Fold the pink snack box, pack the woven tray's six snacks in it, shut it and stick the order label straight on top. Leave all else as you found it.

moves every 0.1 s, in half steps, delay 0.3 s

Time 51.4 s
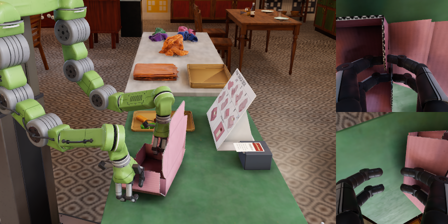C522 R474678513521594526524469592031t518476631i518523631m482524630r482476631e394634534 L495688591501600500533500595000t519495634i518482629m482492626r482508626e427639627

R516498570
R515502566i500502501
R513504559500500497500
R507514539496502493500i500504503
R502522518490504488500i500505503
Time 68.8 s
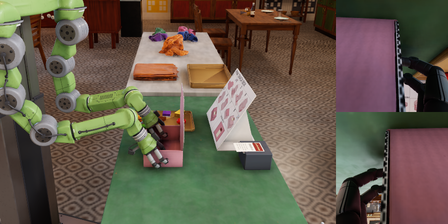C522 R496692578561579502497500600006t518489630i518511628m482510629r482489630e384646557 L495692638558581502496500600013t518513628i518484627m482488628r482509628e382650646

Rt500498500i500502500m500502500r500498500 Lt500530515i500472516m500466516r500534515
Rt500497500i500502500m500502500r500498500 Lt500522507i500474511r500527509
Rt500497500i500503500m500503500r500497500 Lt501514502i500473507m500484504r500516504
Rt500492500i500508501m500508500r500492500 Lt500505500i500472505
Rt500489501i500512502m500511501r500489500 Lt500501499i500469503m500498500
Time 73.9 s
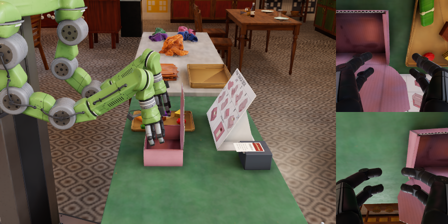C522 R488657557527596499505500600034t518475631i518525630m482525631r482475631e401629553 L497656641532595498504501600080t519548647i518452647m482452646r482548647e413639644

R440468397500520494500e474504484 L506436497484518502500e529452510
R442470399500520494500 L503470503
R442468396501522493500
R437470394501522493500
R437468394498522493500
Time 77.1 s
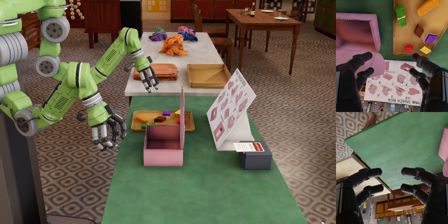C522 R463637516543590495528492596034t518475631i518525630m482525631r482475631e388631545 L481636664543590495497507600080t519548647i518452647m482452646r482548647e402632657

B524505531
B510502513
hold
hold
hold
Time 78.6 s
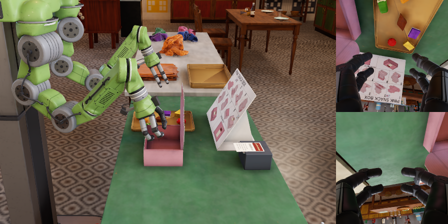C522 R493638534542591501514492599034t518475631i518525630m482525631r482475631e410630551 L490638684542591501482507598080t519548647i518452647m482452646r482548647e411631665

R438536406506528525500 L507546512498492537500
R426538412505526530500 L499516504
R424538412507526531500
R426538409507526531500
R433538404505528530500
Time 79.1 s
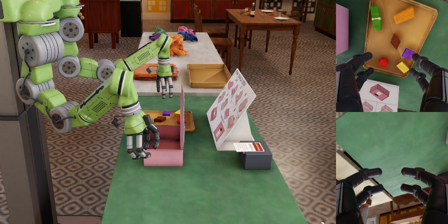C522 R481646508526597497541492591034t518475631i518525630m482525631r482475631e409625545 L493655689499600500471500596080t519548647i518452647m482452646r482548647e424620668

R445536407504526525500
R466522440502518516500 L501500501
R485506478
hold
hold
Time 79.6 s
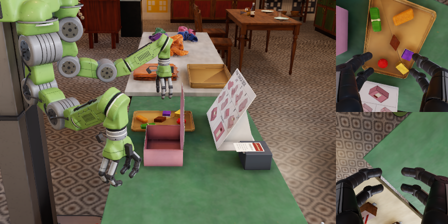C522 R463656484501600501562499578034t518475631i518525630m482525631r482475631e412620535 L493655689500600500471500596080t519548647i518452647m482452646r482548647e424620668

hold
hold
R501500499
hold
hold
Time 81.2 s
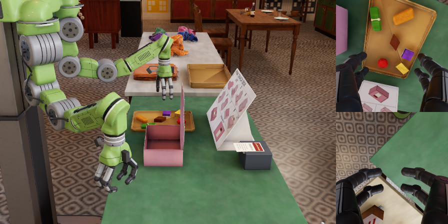C522 R463656483500600500563500578034t518475631i518525630m482525631r482475631e412620535 L493655689500600500471500596118t519567648i518432648m482433647r482568648e424620668

hold
Re496482504 L499510516501472496500t500491500i500505500m500506500r500495500e497504503
L502520530504446493500t500487500i500511500m500511500r500489500e495512506
L503524538505434491500t500488500i500511500m500512500r500489500e495520509
L503526538505434491500t500492499i500510499m500511499r500490499e496524504
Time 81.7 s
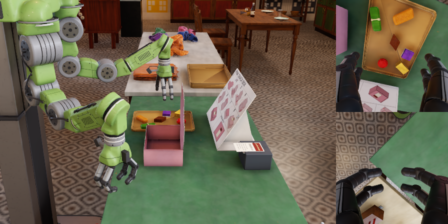C522 R463656483500600500563500578034t518475631i518525630m482525631r482475631e412619536 L493655689500600500470500595126t519574646i518426647m482426647r482574647e423620668

R500498500 L504522537507434490500t500494500i500510499m500511500r500490499
R500498500 L505522535508434491500t500495500i500510500m500512500r500489500
L504524537508434494500t500495500i500512500m500512500r500488500
L503530535510434495500t500494500i500512500m500512500r500488500
L503546535510436495500t500493500i500511500m500512500r500488500
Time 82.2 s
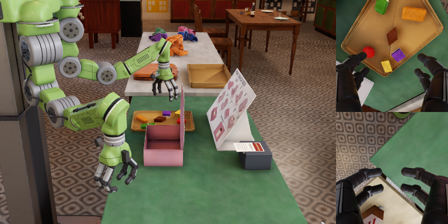C522 R463656483500600500563500578034t518475631i518525630m482525631r482475631e412618536 L494662698506600507422500563098t519558646i518444647m482445647r482556646e423626670

L502562532508440497500t500492500i500511500m500505500r500490500
L502546521506460497500t500491500i500505500m500505500r500495500
Lt500491500i500504500m500503500r500496500
Lt500491500i500502500m500503500
Lt500499500i500508499m500507499r500493499
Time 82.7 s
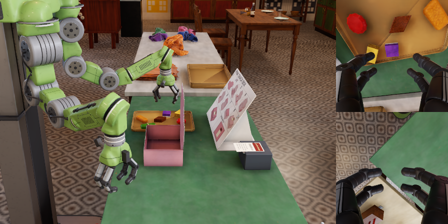C522 R463656483500600500563500578034t518475631i518525630m482525631r482475631e412618536 L495673707501599516401500512071t519547646i518460647m482460647r482540647e425633671

Lt500499500i500501500m500501500r500499500
L499500501t500497500i500503500m500503500r500497500
L499520501t500499500r500499500
L499552501t500496499i500507499m500507499r500493499
L499568501t500498500i500499500m500499500r500501500
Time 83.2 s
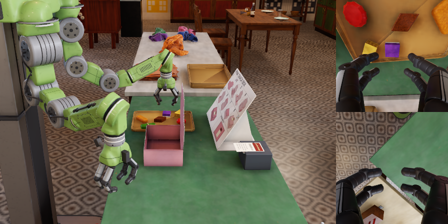C522 R463656483500600500563500578034t518475631i518525630m482525631r482475631e412618536 L496674708502598517400501509058t519540646i518465646m482465646r482535646e425634671

L499562501
L499546501
L497532500
L497518500
L497508500
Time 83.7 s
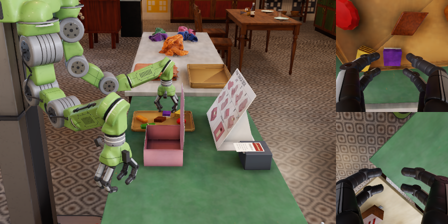C522 R463656483500600500563500578034t518475631i518525630m482525631r482475631e412618536 L496687708502599517400500509054t519536646i518466646m482466646r482534646e423638670

hold
hold
Lt500497500i500503500m500503500r500497500
Lt500495500i500505500m500505500r500495500
Lt500495500
Lt500495500i500505500m500505500r500495500
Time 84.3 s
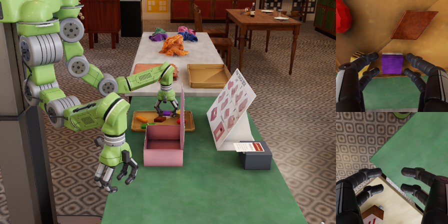C522 R463656483500600500563500578034t518475631i518525630m482525631r482475631e412618536 L496691708502598517400500509054t519535646i518465647m482465646r482535646e423639670

Lt500495500i500505500m500505500r500495500
Lt500495500i500505500m500505500r500495500
Lt500495500i500505500m500505500r500495500
Lt500498499i500503499m500502499r500498499
Lt500495498i500508498m500508498r500493498
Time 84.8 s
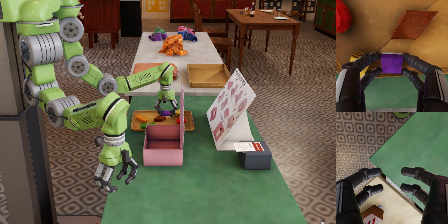C522 R463656483500600500563500578034t518475631i518525630m482525631r482475631e412618536 L496691708502598517400501509040t519528647i518472647m482472647r482528646e423639670

Lr500492498
L499496501
L499484501
L497466500
L497428500
L498396493501502501500
L503398465500516500500
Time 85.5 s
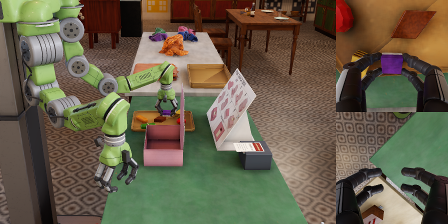C522 R463656483500600500563500578034t518475631i518525630m482525631r482475631e412618536 L496687708502598517400501509038t519527646i518473647m482473646r482527646e423638670

L506426429499530501500
L508458398500544503500
L508480381500550503500
L483494377499552501500
L464498381499550501500e445508462
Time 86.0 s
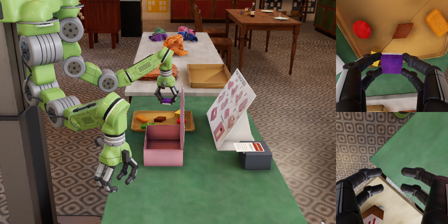C522 R463656484500600500563500578034t518475631i518525630m482525631r482475631e412618536 L497667695506598517404501528038t519527646i518473647m482473646r482527646e423632666

L461500381500552500500e448506468
L476500376499552501500
L490502373499554501500
L502502373499556501500
L519500375497556500500
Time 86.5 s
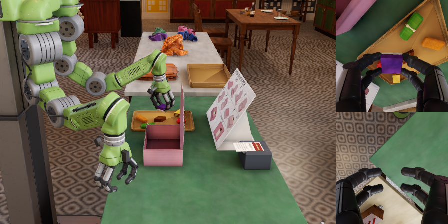C522 R463656483500600500563500578034t518475631i518525630m482525631r482475631e412618536 L491667664512598514426500568038t519527646i518473647m482473646r482527646e413634657

L537498379497552500500
L552498384497550500500
L557498386497550500500
L547498382499552499500
L530498386499550499500
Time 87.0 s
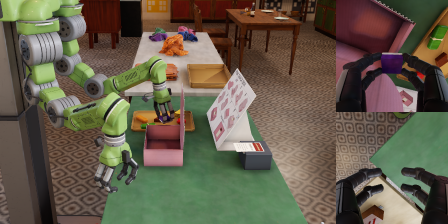C522 R463657483500600500563500578034t518475631i518525630m482525631r482475631e412618536 L498667632516598507465499594038t519527646i518473647m482473646r482527646e419633648

L513498425497534497500
hold
L499498499
hold
L499504501
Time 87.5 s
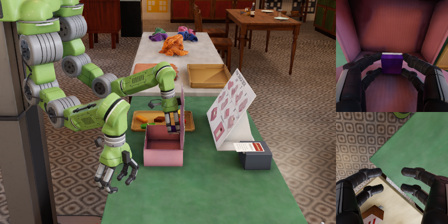C522 R463657483500600500563500578034t518475631i518525630m482525631r482475631e412618536 L506667609517598501498499600038t519527646i518473647m482473646r482527646e427629639

L499536501
L499570501
L497590500
L499588501
L496568502
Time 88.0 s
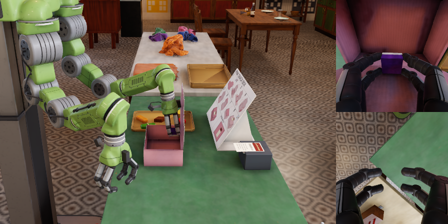C522 R463657483500600500563500578034t518475631i518525630m482525631r482475631e412618536 L505674610517598501497500600038t519527646i518473647m482473646r482527646e426632640

L497542503
L499520501
L499510501
hold
hold
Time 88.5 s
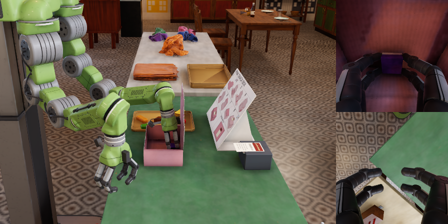C522 R463657483500600500563500578034t518475631i518525630m482525631r482475631e412618536 L505689610518598501497500600038t519527646i518473647m482473646r482527646e424637641

L499500501
hold
Lt500497500i500506499m500505499r500495499
Lt500499500i500502500m500502500r500498500
Lt500501500i500499500m500499500r500501500
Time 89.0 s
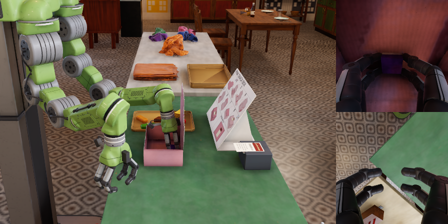C522 R463657483500600500563500578034t518475631i518525630m482525631r482475631e412618536 L505690609518598500497500600038t519527646i518473647m482473646r482527646e424637641

Li500499500m500499500r500501500
Lt500502500i500498500m500498500r500502500
Lt500502500i500497500m500498500r500502500
Lt500506500i500494500m500494500r500506500
Lt500507500i500493500m500493500r500507500
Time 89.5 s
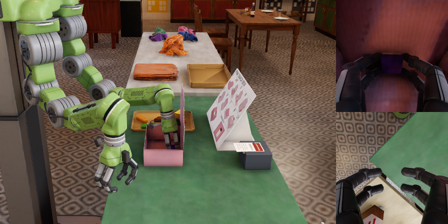C522 R463657483500600500563500578034t518475631i518525630m482525631r482475631e412618536 L506690609518598500497500600042t519529646i518471647m482471647r482529647e424637641

hold
hold
hold
hold
hold
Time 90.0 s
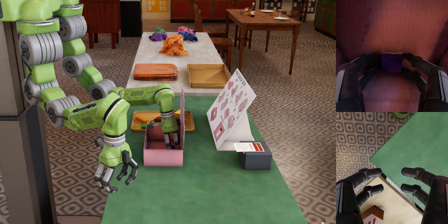C522 R463657483500600500563500578034t518475631i518525630m482525631r482475631e412618536 L506690609518598500497500600056t519536646i518464647m482464647r482536647e424637641

L497492503
L497478503
L499432501
L499390507501498501500
L494392536500488503500
L484428573500478506500
L465466604499468507500
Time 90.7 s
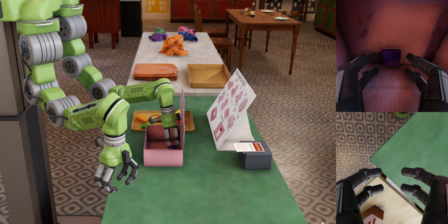C522 R463657483500600500563500578034t518475631i518525630m482525631r482475631e412618536 L506678610518598501497500600057t519536646i518464647m482464647r482536647e425634640

L447488623499464507500
L438498634499460507500
L442500635500458508500
L462500640499456510500
L485500642497456509500
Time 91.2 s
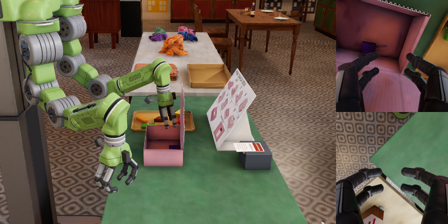C522 R463657483500600500563500578034t518475631i518525630m482525631r482475631e412618536 L496668636513599503470501596057t519536646i518464647m482464647r482536647e418634650

L509502640499458507500
L531502631499462507500
L567500612497468506500
L594500599499470504500
L588498605500468503500
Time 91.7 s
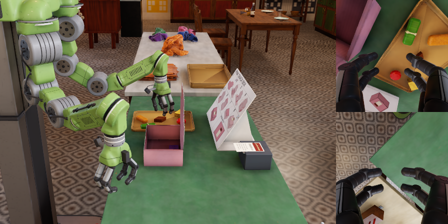C522 R463656483500600500563500578034t518475631i518525630m482525631r482475631e412618536 L494668670506600504438501579057t519536646i518464647m482464647r482536647e419633660

L563500620499464501500
L534518631496462502500
L515536627496462502500
L504530583497476500500
L500512535500490497500
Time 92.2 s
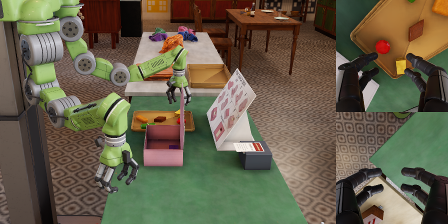C522 R463657483500600500563500578034t518475631i518525630m482525631r482475631e412618536 L513670698500600501418499557057t519536646i518464647m482464647r482536647e441624674

hold
hold
hold
hold
L500534503500504500500t500495500i500505500m500505500r500495500
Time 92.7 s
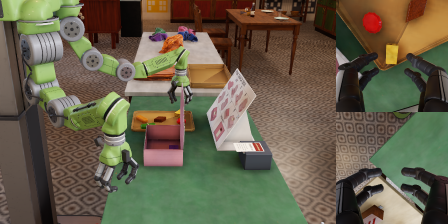C522 R463656483500600500563500578034t518475631i518525630m482525631r482475631e412618536 L513674709500600500412500547057t519536646i518464647m482464647r482536647e443623680

L500566506500508500500
L499572504t500499500i500501500m500501500r500499500
L499556501t500496499i500506499m500506499r500494499
L499540499t500499500i500502500m500502500r500499500
L497524497t500496500i500506499m500505499r500495499
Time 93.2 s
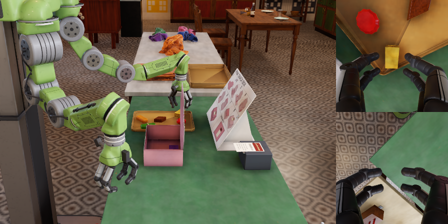C522 R463656484500600500563500578034t518475631i518525630m482525631r482475631e412618536 L514684709499600500414500551049t519532646i518467647m482467647r482532647e443625680

L497510500t500500501i500499500m500499500r500501500
Li500499500
hold
hold
Lt500496499i500502500m500502500r500498500
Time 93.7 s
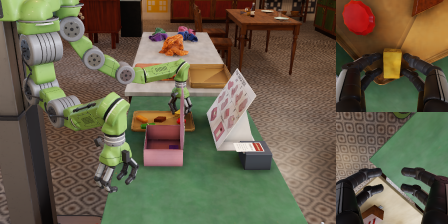C522 R463656483500600500563500578034t518475631i518525630m482525631r482475631e412618536 L514690709500600500414500551045t519531647i518470646m482469646r482530646e442626680

Lt500494499i500505500m500504500r500496500
Lt500495500
Lt500496500i500505500m500504500r500496500
Lt500496500i500504500m500504500r500496500
Lt500495500i500504500m500504500
Lt500501500i500501500m500504500r500496500
Lt500501500i500499500m500504500r500496500
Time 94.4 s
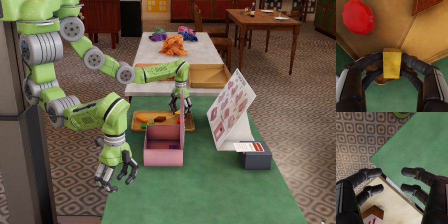C522 R463656483500600500563500578034t518475631i518525630m482525631r482475631e412618536 L514690709500600500414500551033t519524646i518475646m482474646r482526646e442627680

Lm500499501
Lt500496499i500504499m500503499
Lt500493498i500509498m500507498r500494498
Lr500494498
L499498499t500495499m500507498r500494498
L499486499
L497466500
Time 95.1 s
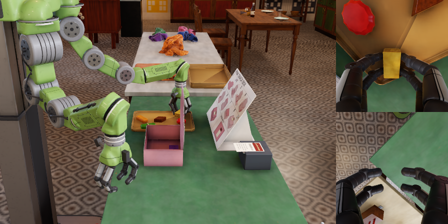C522 R463656484500600500563500578034t518475631i518525630m482525631r482475631e412618536 L514690709500600500414500551029t519522646i518477646m482477646r482522646e442627680

L499422501m500505499
L497390494500502500500
L489396459500512500500
L479428420500524500500
L471462388500532503500
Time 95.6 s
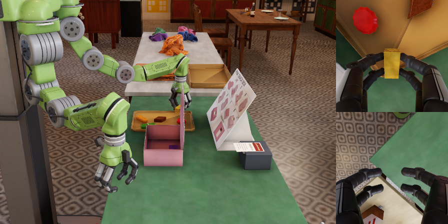C522 R463656484500600500563500578034t518475631i518525630m482525631r482475631e412618536 L514677709501600500414501551026t519521646i518478646m482478646r482521646e442624680

L464482375500536503500
L438496385500532503500
L415500401499528501500
L412502404497528503500
L429500398497530503500
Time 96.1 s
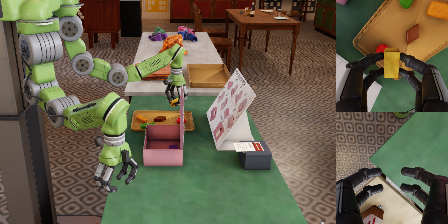C522 R463657483500600500563500578034t518475631i518525630m482525631r482475631e412618536 L505667683501600501430500571026t519521646i518478646m482479646r482521646e433628667

L461500384500534503500
L487502370500538503500
L503502363499540504500
L504502361497542503500
L503500363497542500500
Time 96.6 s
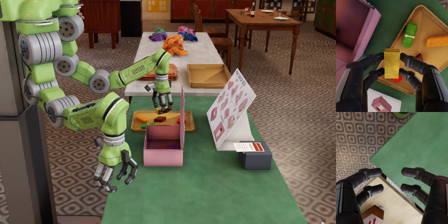C522 R463656483500600500563500578034t518475631i518525630m482525631r482475631e412618536 L491667655501600501452499588026t519521646i518479646m482479646r482521646e418631656

L499498364499540499500
L489498366499540499500
L482498373497538500500
L483498418497524500500
L492498471
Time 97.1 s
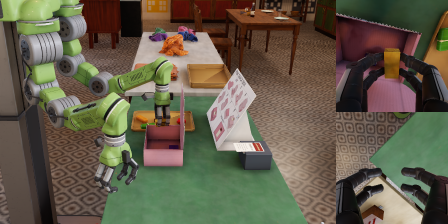C522 R463657483500600500563500578034t518475631i518525630m482525631r482475631e412618536 L491667620500600501487499599026t519521646i518479646m482479646r482521646e423630644

Le493466504
hold
hold
Le493462502
hold
